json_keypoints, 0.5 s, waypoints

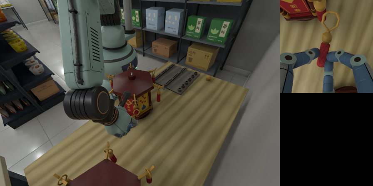R 367 -351 126, -4 36 -93, 92 -35 -18, 11, tips 0 -22 147, 8 5 142, -5 8 146. Base. Camera 592 -515 562, -47 55 -69, 80 59 -8
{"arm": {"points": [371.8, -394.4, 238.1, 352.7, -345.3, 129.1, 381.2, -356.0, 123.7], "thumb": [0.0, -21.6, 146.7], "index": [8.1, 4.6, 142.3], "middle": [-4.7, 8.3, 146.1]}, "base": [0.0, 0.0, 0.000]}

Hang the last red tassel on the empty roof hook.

{"arm": {"points": [246.3, -459.8, 249.9, 259.2, -358.6, 186.0, 278.3, -364.2, 184.1], "thumb": [0.0, -9.6, 141.9], "index": [3.9, 2.1, 139.6], "middle": [6.5, -4.3, 137.7]}, "base": [0.0, -0.1, 0.000]}
